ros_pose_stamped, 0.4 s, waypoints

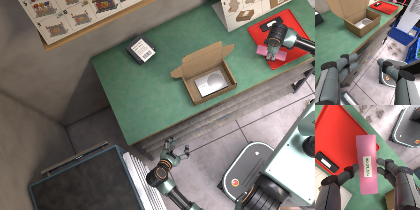R 389 -428 942, -2 -12 -99, -36 93 -10, 40, tips 0 -29 145, 12 28 146, -12 29 146. L 459 207 977, 13 -75 -64, -98 -17 0, 46, tips 0 32 145, 12 -30 147, -12 -31 147. Base. Camera 209 355 2571, 27 -14 -95, -77 -62 -13
right_pose: {position: {x: 0.3889, y: -0.4282, z: 0.9419}, orientation: {x: 0.183, y: -0.981, z: 0.056, w: 0.020}}
right_gripper: {position: 0.0403}
right_thumb: {thumb_x: 0.0000, thumb_y: -0.0287, thumb_z: 0.1451}
right_index: {index_x: 0.0115, index_y: 0.0284, index_z: 0.1465}
right_middle: {middle_x: -0.0115, middle_y: 0.0288, middle_z: 0.1465}
left_pose: {position: {x: 0.4592, y: 0.2067, z: 0.9768}, orientation: {x: 0.695, y: -0.582, z: 0.322, w: 0.272}}
left_gripper: {position: 0.0455}
left_thumb: {thumb_x: 0.0000, thumb_y: 0.0320, thumb_z: 0.1455}
left_index: {index_x: 0.0115, index_y: -0.0305, index_z: 0.1466}
left_middle: {middle_x: -0.0115, middle_y: -0.0308, middle_z: 0.1467}
base: {forward: 0.0000, left: 0.0000, turn_left: 0.000}

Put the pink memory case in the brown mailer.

right_pose: {position: {x: 0.4146, y: -0.3690, z: 0.9438}, orientation: {x: -0.085, y: -0.996, z: 0.027, w: -0.016}}
right_gripper: {position: 0.0253}
right_thumb: {thumb_x: 0.0000, thumb_y: -0.0185, thumb_z: 0.1425}
right_index: {index_x: 0.0115, index_y: 0.0198, index_z: 0.1443}
right_middle: {middle_x: -0.0115, middle_y: 0.0214, middle_z: 0.1446}
left_pose: {position: {x: 0.4591, y: 0.2067, z: 0.9768}, orientation: {x: 0.695, y: -0.582, z: 0.322, w: 0.273}}
left_gripper: {position: 0.0458}
left_thumb: {thumb_x: 0.0000, thumb_y: 0.0324, thumb_z: 0.1452}
left_index: {index_x: 0.0115, index_y: -0.0309, index_z: 0.1473}
left_middle: {middle_x: -0.0115, middle_y: -0.0307, middle_z: 0.1472}
